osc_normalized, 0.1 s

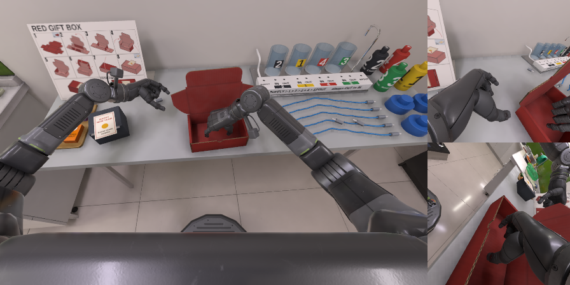R 447 -16 896, 17 2 -99, -12 99 0, 47, tips 15 4 125, 15 89 125, 6 44 74, -10 40 66, -22 39 60. L 548 190 983, -5 -74 -67, -100 7 0, 47, tips 15 -4 124, 15 -89 125, 6 -44 74, -10 -41 66, -21 -39 60. Base. Head 0 58. Camera 62 2 1455, 53 0 -85, 0 -100 0

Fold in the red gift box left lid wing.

[0.001, 0.000, -0.039, -0.001, 0.001, -0.007, 0.02, 0.000, 0.000, 0.000, 0.000, 0.000, 0.000, 0.000, 0.000, 0.000, 0.000, 0.000, 0.000, 0.000, 0.000, 0.000, 0.035, -0.039, -0.008, -0.043, 0.001, 0.014, 0.02, 0.000, 0.000, 0.000, 0.000, 0.000, 0.000, 0.000, 0.000, 0.000, 0.000, 0.000, 0.000, 0.000, 0.000, 0.000, 0.000, 0.000, 0.000, 0.000, 0.000]
